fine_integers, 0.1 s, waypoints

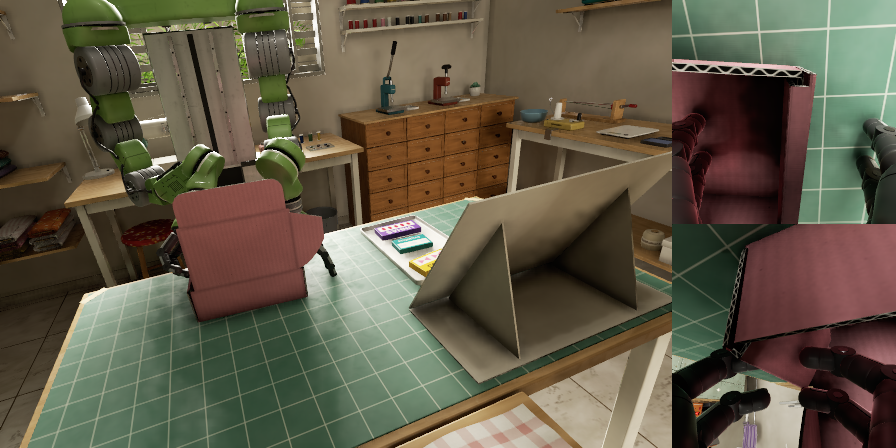R 492 -63 66, 67 -23 -71, 33 95 1, 22, tips 18 -19 130, 18 19 130, -18 19 131, -18 -19 130. L 485 149 14, 1 -1 -100, -4 100 -1, 126, tips 18 74 147, 18 -74 147, -18 -74 147, -18 74 146. Base. Camera 1206 88 453, -89 19 -41, 25 96 -9
49166,-6267,6646,3922,23294,-1542,2221,1849,-1920,13006,1842,1901,13017,-1842,1892,13084,-1842,-1907,13048,48540,14900,1397,-569,31288,-95,12610,1796,7394,14656,1842,-7429,14663,-1842,-7376,14683,-1842,7435,14638,0,0,0

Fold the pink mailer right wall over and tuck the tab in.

49294,-6271,6539,3905,23314,-1558,2049,1849,-1673,13006,1842,1797,13002,-1842,1599,13035,-1842,-1653,13052,48049,15273,-247,-441,31369,1100,11755,1803,7437,14679,1842,-4023,15365,-1842,-6886,14826,-1842,7453,14627,-2,-12,4
